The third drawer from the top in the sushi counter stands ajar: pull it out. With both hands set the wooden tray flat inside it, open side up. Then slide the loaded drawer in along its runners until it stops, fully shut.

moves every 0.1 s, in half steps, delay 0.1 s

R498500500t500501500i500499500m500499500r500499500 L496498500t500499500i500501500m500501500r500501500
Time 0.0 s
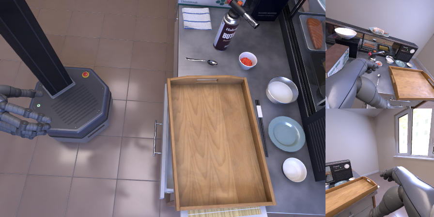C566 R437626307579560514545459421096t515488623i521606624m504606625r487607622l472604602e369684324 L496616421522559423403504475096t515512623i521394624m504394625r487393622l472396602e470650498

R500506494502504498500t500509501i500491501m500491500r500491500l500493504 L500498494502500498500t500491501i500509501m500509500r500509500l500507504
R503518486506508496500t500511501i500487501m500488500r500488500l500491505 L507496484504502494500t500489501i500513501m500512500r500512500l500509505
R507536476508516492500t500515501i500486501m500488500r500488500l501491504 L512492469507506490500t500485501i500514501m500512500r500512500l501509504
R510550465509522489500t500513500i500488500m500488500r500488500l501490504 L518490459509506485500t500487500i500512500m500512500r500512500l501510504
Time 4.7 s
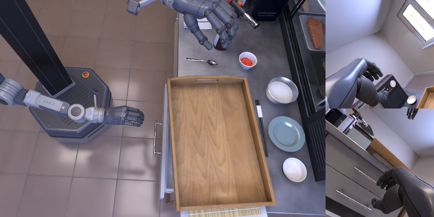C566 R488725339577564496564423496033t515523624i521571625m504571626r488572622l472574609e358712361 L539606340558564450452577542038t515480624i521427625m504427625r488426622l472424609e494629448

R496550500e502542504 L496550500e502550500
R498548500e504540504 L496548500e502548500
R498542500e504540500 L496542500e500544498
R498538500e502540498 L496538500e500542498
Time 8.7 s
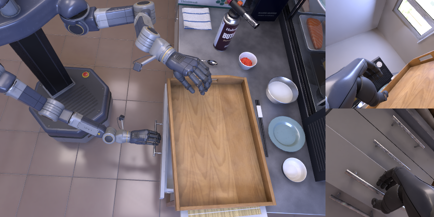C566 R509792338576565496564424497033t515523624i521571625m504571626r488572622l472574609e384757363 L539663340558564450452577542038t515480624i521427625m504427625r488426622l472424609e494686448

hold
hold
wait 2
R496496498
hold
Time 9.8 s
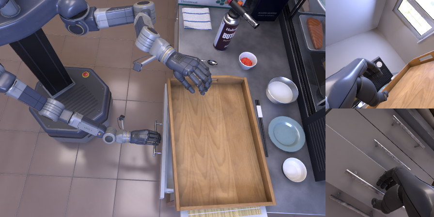C566 R509792338576565496565424497033t515523624i521571625m504571626r488572622l472574609e384757362 L539663340558564450452577542038t515480624i521427625m504427625r488426622l472424609e494686448

hold
Rt500505500i500496500m500494500r500495500l500495500
Rt500505500i500496500m500494500r500495500l500495500
Rt500504500i500496500m500494500r500495500l500495500
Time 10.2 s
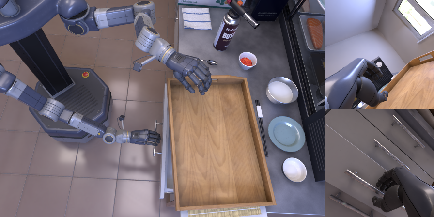C566 R509792338576565496565424497023t515528624i521567625m504565626r488567622l472569609e384757362 L539663340558564450452577542038t515480624i521427625m504427625r488426622l472424609e494686448

Rt500504500i500496500m500494499r500495500l500495500
Rt500504500i500496500m500494499r500494500l500495500
Rt500504500i500496500m500494500r500495500l500495500
Rt500505500i500496500r500494500l500495500
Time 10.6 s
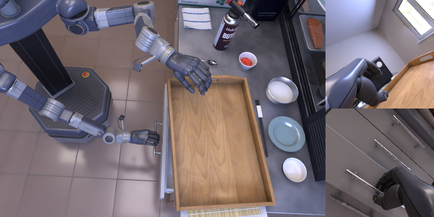C566 R509792338576565496565424497012t515533624i521562625m504557625r488560622l472562609e384757362 L539663340558564450452577542038t515480624i521427625m504427625r488426622l472424609e494686448

Rt500505500i500495500m500495500r500494500l500495500
Rt499500500i500495500m500496500r500494500l500495500
Ri500495500r500499499l500495500
Ri500495500m500500499r500500499
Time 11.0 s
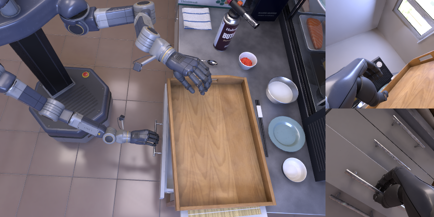C566 R509791338576565496565424497005t515534625i521556625m504553626r487555623l472556609e384757362 L539663340558564450452577542038t515480624i521427625m504427625r488426622l472424609e494686448

Ri500495500
Rt501510497i500497498m500496498r500498499l501495500
Rt503524491i499490495m501492497r501497499
Rt505536482i499484491m501488495r501495498l501498499
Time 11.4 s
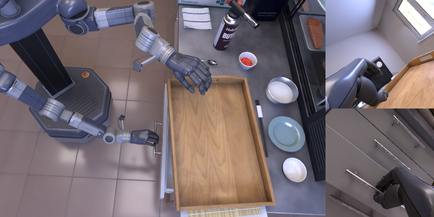C566 R509792338576565496565424497002t515535624i521553625m504552625r487555622l472553610e384757362 L539663340558564450452577542038t515480624i521427625m504427625r488426622l472424609e494686448

Rt505538480i499483491m501489494r501494498l501496498
R490496501t505536481l501495498
R478494501m500491495l501496499
R462494500l503496499
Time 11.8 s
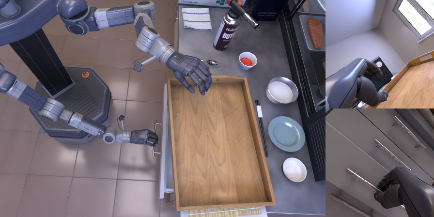C566 R509792338576565495565424498000t515538624i518551624m505549625r488554622l471553610e383758363 L539663340558564450451576542038t515480624i521427625m504427625r488426622l472424609e494686448

R448494501504502502500r501494498l503495498
R434494501
R422494502504500502500
R412494503504500502500
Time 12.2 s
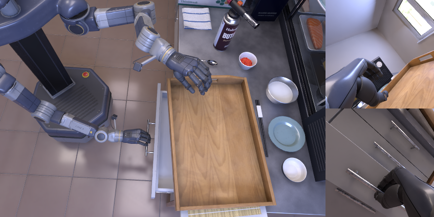C566 R497792339575566495566425498000t515538623i518551624m503549625r488553622l471553609e371764363 L539663340558564450452577542038t515480624i521427625m504427625r488426622l472424609e494686448

R404494503504502502500
R400494503504502504500
R398492503
R398492503504502504500
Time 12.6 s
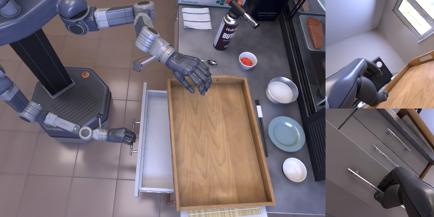C566 R477792340573568495568427498000t515538624i518551624m503549625r488553622l471552609e352770365 L539663340558564450452577542038t515480624i521427625m504427625r488426622l472424609e494686448

R400492503
R400492503504500502500
R400492503504500504500
R400492503t505535482i502485493r500494497l502497499
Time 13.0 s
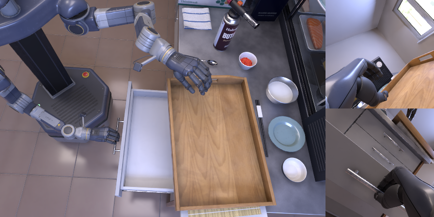C566 R456792341571570495570429498000t514538624i518551624m503549625r488553622l471552609e336772378 L539663340558564450452577542038t515480624i521427625m504427625r488426622l472424609e494686448

R400494503504502504500e451484563
R400494503504502504500
R400492503502500504500
R404492505502500504500i500486494
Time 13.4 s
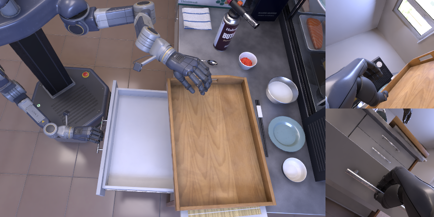C566 R435792342569572495572431497000t515537624i520551624m503549625r487553622l471552609e326768393 L539663340558564450452577542038t515480624i521427625m504427625r488426622l472424609e494686448

R412492505
R424494504504500502500t504536481i499487494
R438494503i497490495
R454494502502500502500
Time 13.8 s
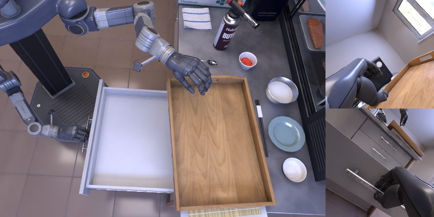C566 R417792343568574496573432497000t515537624i523550624m503549625r487553622l472552609e320763404 L539663340558564450452577542038t515480624i521427625m504427625r488426622l472424609e494686447

R466492502502502502500
R476492501i497488494
hold
hold
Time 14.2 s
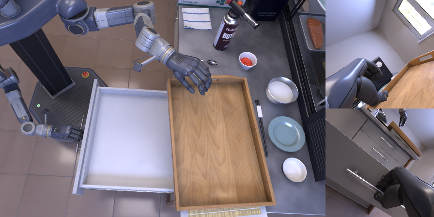C566 R411792344567574496574433497000t515537624i521551624m503549625r487553622l472552609e318761407 L539663340558564450452577542038t515480624i521427625m504427625r488426622l472424609e494686448

hold
R498498500500500500500
hold
R498498500
hold
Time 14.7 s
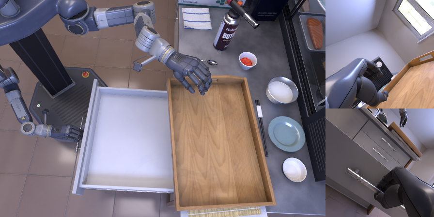C566 R411792344567574495574433498000t514538624i519551624m503549625r487553622l471552609e318761407 L539663340558564450452577542038t515480624i521427625m504427625r488426622l472424609e494686447

R498500500500500500500
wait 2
Rt503534482i500487494r502493497l502496499
Rt502525489i500491496m501494497r501495498l502497499
Rt500508498i501497499m500498499r500499499l501499500
R498498500t500499500i501501500m500501500r499501500l500501500
Rt500498500i500502500m500502500r500503500l499502500
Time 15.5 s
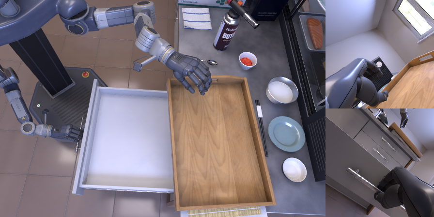C566 R411792344567574494574433499000t514537624i519551624m503549625r487553622l471552609e318761407 L539663340558564450452577542038t515480624i521427625m504427625r488426622l472424609e494686447

Rt500498500i499503500m500503500r500504500l500503500
Rt500497499i500505500m500505499r500505500l502503499
Rt500488500i500515501m499516501r500511500l501521500
Rt501484500i501518501m500517500r501515500l500519500
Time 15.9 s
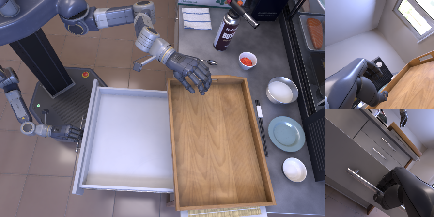C566 R411792344567574495574433498005t514534624i519555624m503553625r487557622l472555609e318761407 L539663340558564450452577542038t515480624i521427625m504427625r488426622l472424609e494686447

Rt501489501i501514501m501514500l500513501
Rm501509499r501508500l501507500
Ri501502500m501505500
Rr500502500
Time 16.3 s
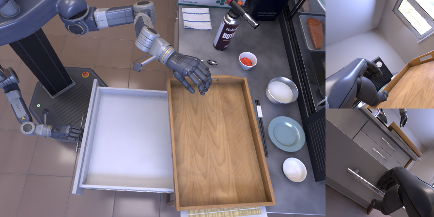C566 R411792344567574495574433498036t515520625i520572625m504570625r488572622l472573610e318761407 L539663340558564450452577542038t515480624i521427625m504427625r488426622l472424609e494686447

hold
Rm500502501
R498494498
R490478493506502496500m500502501
R481458485505502490500m500502500
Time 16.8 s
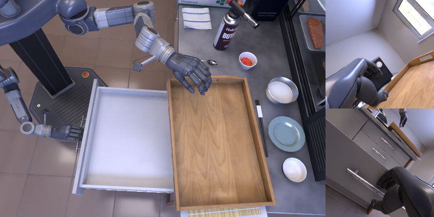C566 R411791343567574495574433498038t515520625i521573625m504573625r488574622l473576609e318761407 L539663340558564450452577542038t515480624i521427625m504427625r488426622l472424609e494686447

R481442473501502482500m500501500
R490430462497504476500m500499500
R502422454490506470500m500499500
R509418447484508467500
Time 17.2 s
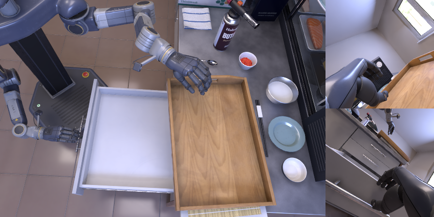C566 R408777337577563493563423496038t515520625i521573625m504574626r488574622l473576609e320762407 L539663340558564450452577542038t515480624i521427625m504427625r488426622l472424609e494686447

R515416447482510469500
R519418447482514471500
R521420447480518471500
R521420447480520471500
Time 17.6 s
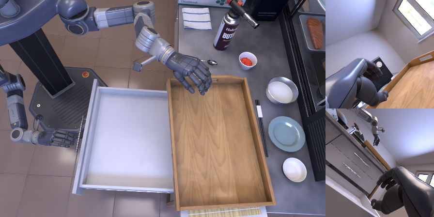C566 R413759324588542479544410502038t515520625i521573625m504573626r488574622l473576609e325765401 L539663340558564450452577542038t515480624i521427625m504427625r488426622l472424609e494686447

R523420445485520473500
R525420443487522473500
R525420441489526473500
R525422439493528474500
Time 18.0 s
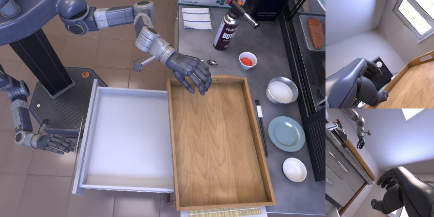C566 R418740311590520461525404508038t515520625i521573625m504573626r488574622l473576609e331769394 L539663340558564450452577542038t515480624i521427625m504427625r488426622l472424609e494686447

R529426436497528478500
R537430434503530480500
R546438431509530483500
R558450431518528491500
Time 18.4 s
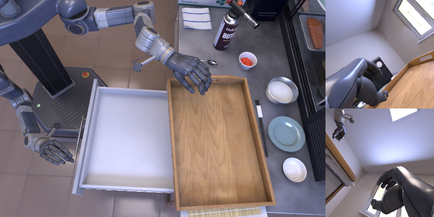C566 R425724296581506442511401504038t515520625i521573625m504573626r488574622l473576609e336771382 L539663340558564450452577542038t515480624i521427625m504427625r488426622l472424609e494686447

R575466438522522501500
R589480449527516511500
R600492467527508519500
R605500484525500523500e579478450
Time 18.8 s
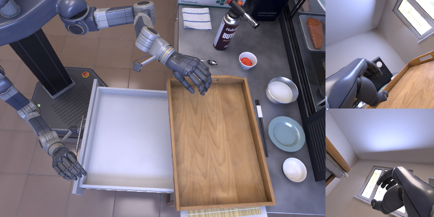C566 R443718283572519433513402485038t515520625i521573625m504573626r488574622l473576609e349771367 L539663340558564450452577542038t515480624i521427625m504427625r488426622l472424609e494686448

R600502499521492527500e567472446
R599504511518488531500e557468441
R591506521514484531500e549466439
R583504526512482531500
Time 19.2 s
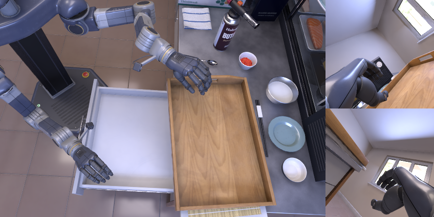C566 R465720283569544442535410473038t515520625i521573625m504573626r488574622l473576609e364765355 L539663340558564450452577542038t515480624i521427625m504427625r488426622l472424609e494686448

R576500532508480532500
R570498536506478530500
R562498539503476528500
R556494539501474528500
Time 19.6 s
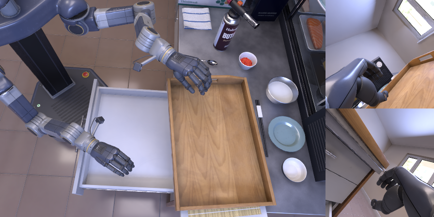C566 R482721291564563456558423476038t515520625i521573625m504573626r488574622l473576609e374757343 L539663340558564450452577542038t515480624i521427625m504427625r488426622l472424609e494686448

R550492539501474528500
R544488540499474526500
R536486540497474526500
R528484539497474524500
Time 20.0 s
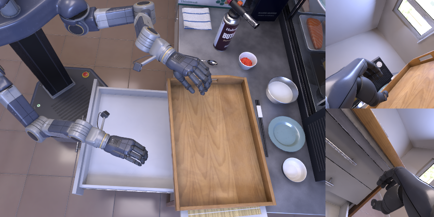C566 R493720300557575467577437489038t515520625i521573625m504573626r488574622l473576609e381745334 L539663340558564450452577542038t515480624i521427625m504427625r488426622l472424609e494686448

R522482535497474522500
R516482531497476520500
R509484526497478516500
R505486520497482514500
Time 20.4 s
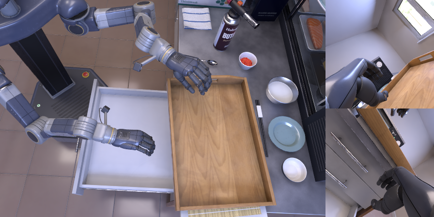C566 R497717308549584475587451506038t515520625i521573625m504573626r488574622l473576609e388733329 L539663340558564450452577542038t515480624i521427625m504427625r488426622l472424609e494686448

R503488516499486510500
R503490512498490508500
hold
hold
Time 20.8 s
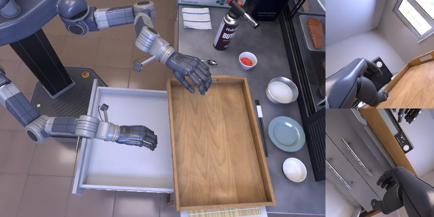C566 R498715311544587478590458515038t515520625i521573625m504573626r488574622l473576609e391727328 L539663340558564450452577542038t515480624i521427625m504427625r488426622l472424609e494686448

hold
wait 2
R498492500e498492498 L498492500e500494498
R498480500e498480498 L496480500e500484498
R496468500e500470500 L496468500e500472498
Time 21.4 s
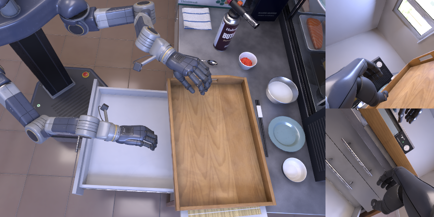C566 R498715311544587478590458515038t515520625i521573625m504573626r488574622l473576609e391726327 L539662340558564450452577542038t515480624i521427625m504427625r488426622l472424609e494685448

R496458500e502462500 L496458500e500464498
R498450500e504456500 L498450500e500458496
R498454502e502458500 L498454500e500460496
R498460502e500460500 L496460500e500464498
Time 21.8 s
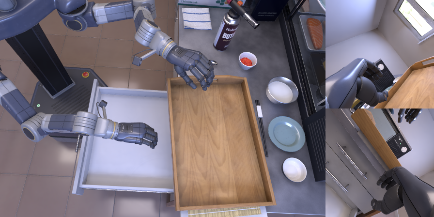C566 R498706311544587478590458515038t515520625i521573625m504573626r488574622l473576609e391718327 L539654340558564450452577542038t515480624i521427625m504427625r488426622l472424609e493677447

R498460500e500462500 L496460500e500464498
R496462498e500464500 L498460500e500466498
R496464500e500464502 L498462500e500468498
R498460500e500460502 L496460500e502464498
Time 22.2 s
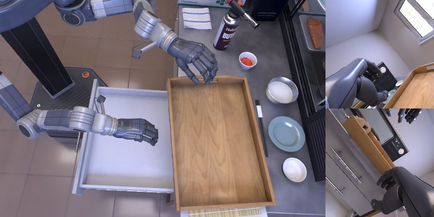C566 R498698311544587478590458515038t515520625i521573625m504573626r488574622l473576609e391709327 L539645340558564450452577542038t515480624i521427625m504427625r488426622l472424609e493669447

R498456500e500456500 L496458500e500460500
R496456500e500458500 L496456502e500460498
R496458500e500458500 L496456502e500460498
R498456502e502456500 L498454500e500458498
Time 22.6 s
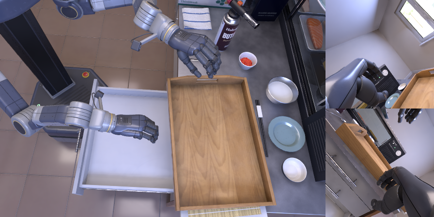C566 R498689311544587478590458515038t515520625i521573625m504573626r488574622l473576609e391701327 L539636340558564450452577542038t515480624i521427625m504427625r488426622l472424609e493660447

R498456500e502458500 L498458500e500460498
R498460500e502460500 L496460500e500464496
R496464500e500464500 L496462500e500466498
R496464500e500464502 L496464500e500466498
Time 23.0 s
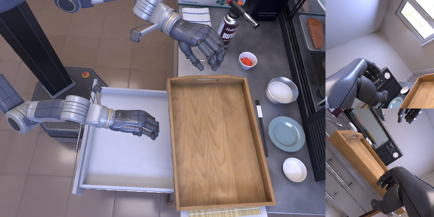C566 R498680311544587478590458515038t515520625i521573625m504573626r488574622l473576609e391692327 L539627340558564450452577542038t515480624i521427625m504427625r488426622l472424609e493651447

R496460500e500460502 L496462500e500464498
R498460502e500460502 L498462500e502464498
R498470500e498466502 L498470500e502468500
R498484500e498480500 L496482500e500480500
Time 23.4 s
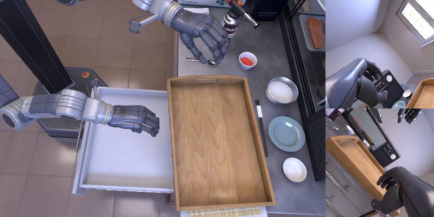C566 R498672311544587478590458515038t515520625i521573625m504573626r488574622l473576609e391683327 L539619340558564450452577542038t515480624i521427625m504427625r488426622l472424609e494643447

hold
hold
hold
hold
